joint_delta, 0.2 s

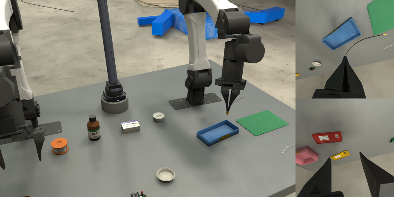R joints 0 -10 113 53 89 0, 343 -298 123, 39 1 -92, -1 100 1, 75. L joints 2 -21 125 57 80 -32, 284 288 106, 32 -18 -93, 58 82 4, 1. Camera 928 -196 593, -81 28 -51, 33 94 0

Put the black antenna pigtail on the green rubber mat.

L391497500502490371499
